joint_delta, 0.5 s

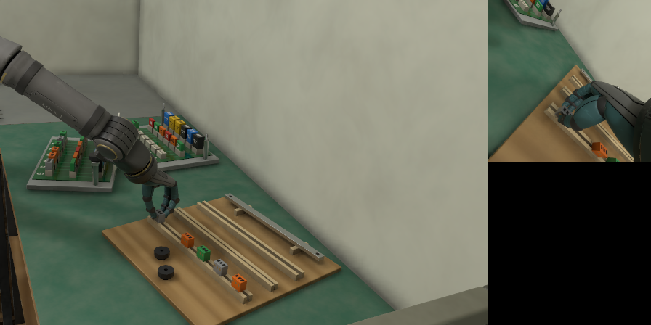R joints 59 48 30 82 16 32 -68, 531 -262 43, 0 0 -100, 97 23 0, 11, tips 13 28 104, 20 52 105, 6 51 105. Torso joints 503. Base. Camera 196 -1181 590, 45 80 -39, 89 -45 11

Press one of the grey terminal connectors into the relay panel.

R499490500502501507506489t501510497i499493498m499493497
